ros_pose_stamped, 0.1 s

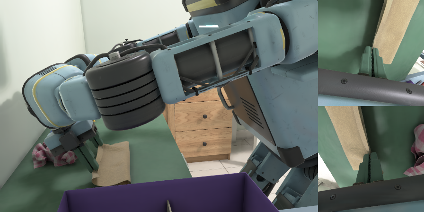R 478 -62 824, -43 -1 -90, 90 2 -43, 2. L 478 81 822, -42 -1 -91, -91 -2 42, 2. Base. Camera 371 716 1153, -10 -95 -28, -99 11 -4
right_pose: {position: {x: 0.4779, y: -0.0615, z: 0.8235}, orientation: {x: -0.682, y: -0.698, z: 0.155, w: 0.154}}
right_gripper: {position: 0.0019}
left_pose: {position: {x: 0.4780, y: 0.0813, z: 0.8220}, orientation: {x: 0.697, y: -0.685, z: -0.149, w: 0.153}}
left_gripper: {position: 0.0018}
base: {forward: 0.0000, left: 0.0000, turn_left: 0.000}

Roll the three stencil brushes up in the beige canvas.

right_pose: {position: {x: 0.4779, y: -0.0615, z: 0.8065}, orientation: {x: -0.682, y: -0.698, z: 0.156, w: 0.154}}
right_gripper: {position: 0.0029}
left_pose: {position: {x: 0.4780, y: 0.0823, z: 0.8050}, orientation: {x: 0.697, y: -0.684, z: -0.150, w: 0.154}}
left_gripper: {position: 0.0029}
base: {forward: 0.0000, left: 0.0001, turn_left: 0.000}
